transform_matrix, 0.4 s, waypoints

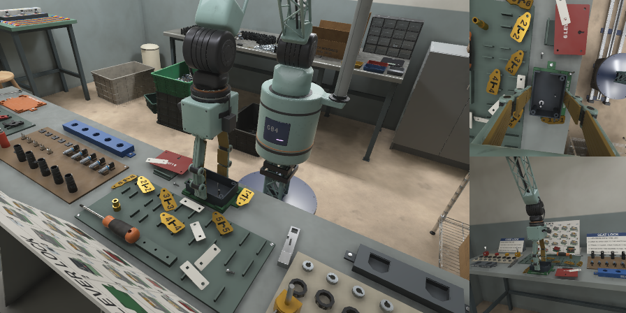R 745 70 896, 1 3 -100, -100 1 -1, 90. Base. Camera 1243 420 1386, -72 -41 -56, -52 85 5
matrix: -0.005 -1.000 0.011 0.745 -1.000 0.005 0.028 0.070 -0.028 -0.011 -1.000 0.896; gripper: 0.090
base: 0.000 0.000 0.000

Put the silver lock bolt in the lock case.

matrix: 0.208 -0.978 0.011 0.759 -0.978 -0.207 0.028 0.102 -0.025 -0.017 -1.000 0.922; gripper: 0.050
